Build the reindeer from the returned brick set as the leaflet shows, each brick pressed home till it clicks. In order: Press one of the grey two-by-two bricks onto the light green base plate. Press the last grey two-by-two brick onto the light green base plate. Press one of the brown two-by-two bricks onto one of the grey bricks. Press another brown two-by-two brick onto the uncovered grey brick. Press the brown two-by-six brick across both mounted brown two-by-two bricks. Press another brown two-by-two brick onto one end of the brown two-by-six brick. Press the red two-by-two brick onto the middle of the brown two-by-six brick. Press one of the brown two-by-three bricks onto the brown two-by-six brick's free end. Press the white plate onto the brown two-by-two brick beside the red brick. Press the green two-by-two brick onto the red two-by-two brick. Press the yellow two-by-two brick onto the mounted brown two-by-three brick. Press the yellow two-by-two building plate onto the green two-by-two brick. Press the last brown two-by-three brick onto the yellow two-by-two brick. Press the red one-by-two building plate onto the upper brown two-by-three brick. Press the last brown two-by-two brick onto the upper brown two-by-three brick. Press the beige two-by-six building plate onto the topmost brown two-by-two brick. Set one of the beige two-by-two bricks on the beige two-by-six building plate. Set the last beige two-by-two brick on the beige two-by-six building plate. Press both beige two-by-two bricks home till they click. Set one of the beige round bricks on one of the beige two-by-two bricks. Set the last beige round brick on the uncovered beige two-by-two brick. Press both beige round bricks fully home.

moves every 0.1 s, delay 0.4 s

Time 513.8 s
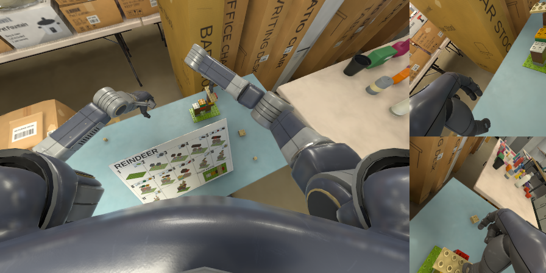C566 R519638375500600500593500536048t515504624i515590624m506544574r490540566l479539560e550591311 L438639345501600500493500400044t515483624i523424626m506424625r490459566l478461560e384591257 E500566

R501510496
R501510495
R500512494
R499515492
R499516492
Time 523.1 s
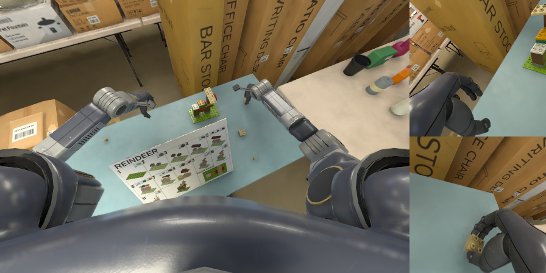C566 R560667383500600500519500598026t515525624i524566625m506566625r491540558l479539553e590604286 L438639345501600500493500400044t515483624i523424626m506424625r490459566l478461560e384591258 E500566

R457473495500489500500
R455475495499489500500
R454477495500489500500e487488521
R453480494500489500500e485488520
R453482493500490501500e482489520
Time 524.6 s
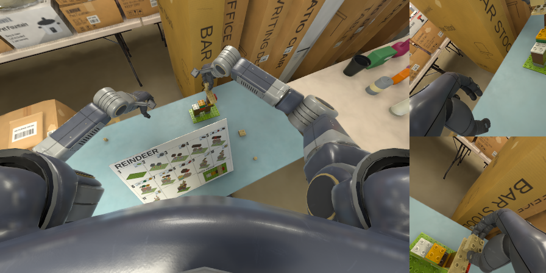C566 R504634377499600499465500594026t515525624i524566625m506566625r490542556l478541551e578591307 L438640345501600500493500400044t515483624i523424626m506424625r490459566l478461560e385591257 E500566

hold
R502499499
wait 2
R501499499
hold
R501499500501500500500
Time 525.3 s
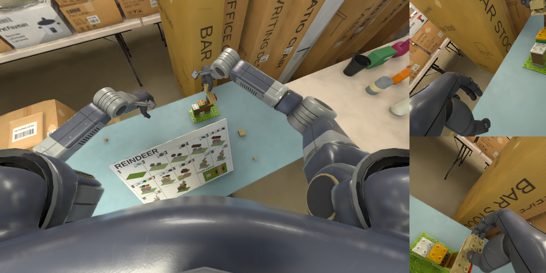C566 R504635377499600499464500593026t515525624i524566625m506566625r490542556l478541551e578591307 L438640345501600500493500400044t515483624i523424626m506424625r490459566l478461560e385591257 E500566

R501501500502500501500
R501503499503500502500
R501503499
R501502499
R501502499
R501503499
R501502498
R501501498
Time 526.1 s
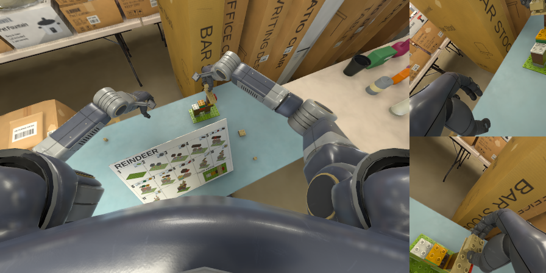C566 R504636378497600502464497593026t515525624i524566625m506566625r490542556l478541551e579593305 L438640345501600500493500400044t515483624i523424626m506424625r490459566l478461560e384591258 E500566

hold
hold
R500498499
R500497499500500499500
R500497499
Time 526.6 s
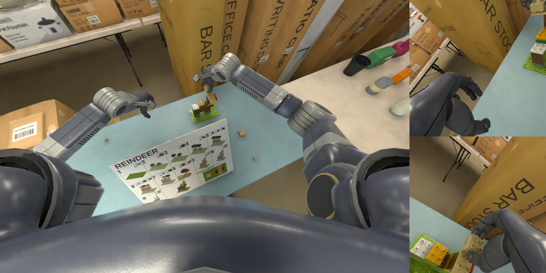C566 R504637378497600502464497593026t515525624i524566625m506566625r490542556l478541551e579593305 L438640345501600500493500400044t515483624i523424626m506424625r490459566l478461560e385591258 E500566

hold
R500500499
R500501499
R501502498
R501502498
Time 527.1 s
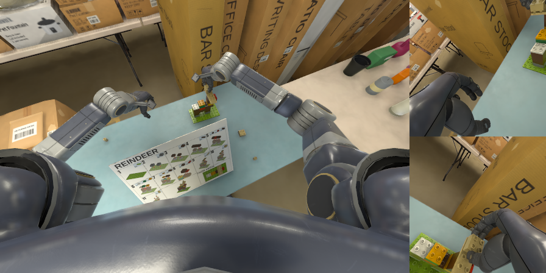C566 R504637377498600502464497593026t515525624i524566625m506566625r490542556l478541551e578593305 L438640345501600500493500400044t515483624i523424626m506424625r490459566l478461560e385591257 E500566

hold
hold
hold
R501499499
R502497500499500500500
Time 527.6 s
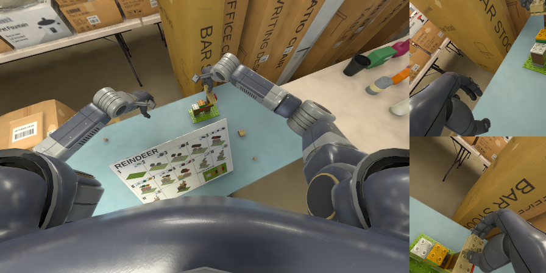C566 R504638377498600503464497593026t515525624i524566625m506566625r490542556l478541551e578593305 L438640345501600500493500400044t515483624i523424626m506424625r490459566l478461560e384591258 E500566

hold
hold
R500500499
R500501499
R501502499
R501502498
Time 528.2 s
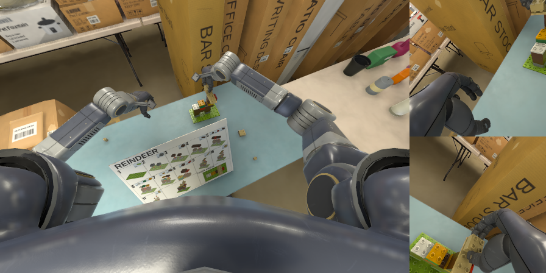C566 R504637377498600501464498593026t515525624i523566625m506566625r490542556l478541551e578593305 L438640345501600500493500400044t515483624i523424626m506424625r490459566l478461560e385591257 E500566

hold
hold
R501500498
R502498498500501500500
hold
Rt504532488i498482494m499484494r500501499l500501500
